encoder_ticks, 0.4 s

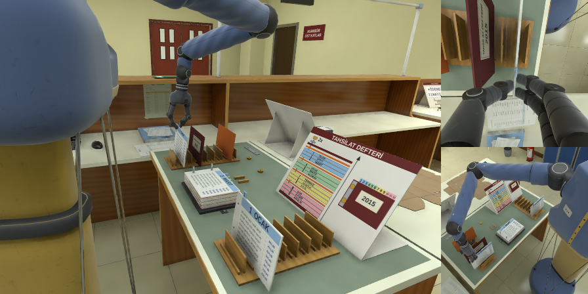R joints 79 53 -98 100 -70 -4 30, 717 -337 973, -3 13 -99, -27 95 13, 0, tips 0 -11 176, 15 10 178, -15 9 177. Torso joints 922. Base. Camera -664 -379 1333, 94 -12 -33, -12 -99 3
2945,2655,933,3188,1249,2007,2384,0,0,-11,176,15,10,178,-15,9,177,922,0,0,2048

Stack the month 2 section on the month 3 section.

3008,2714,948,3268,1195,2053,2413,0,0,11,164,15,-9,169,-15,-9,168,922,0,0,2048
